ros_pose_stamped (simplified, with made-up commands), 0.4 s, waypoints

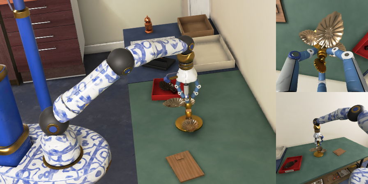R 484 390 144, 0 0 -100, -11 99 0, 28, tips 0 -23 146, 19 12 146, -19 11 146. Base. Camera 806 -1113 1159, -29 80 -53, 96 28 -10
pose: {position: {x: 0.4844, y: 0.3902, z: 0.1444}, orientation: {x: -0.053, y: 0.999, z: 0.001, w: 0.001}}
gripper: {position: 0.0283}
thumb: {thumb_x: 0.0000, thumb_y: -0.0229, thumb_z: 0.1460}
index: {index_x: 0.0189, index_y: 0.0115, index_z: 0.1459}
middle: {middle_x: -0.0187, middle_y: 0.0107, middle_z: 0.1462}
base: {forward: 0.0000, left: 0.0000, turn_left: 0.000}

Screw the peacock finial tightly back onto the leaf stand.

pose: {position: {x: 0.4842, y: 0.3899, z: 0.1454}, orientation: {x: -0.469, y: 0.883, z: 0.002, w: 0.001}}
gripper: {position: 0.0334}
thumb: {thumb_x: 0.0000, thumb_y: -0.0243, thumb_z: 0.1460}
index: {index_x: 0.0206, index_y: 0.0123, index_z: 0.1458}
middle: {middle_x: -0.0216, middle_y: 0.0126, middle_z: 0.1462}
base: {forward: 0.0001, left: 0.0000, turn_left: 0.000}
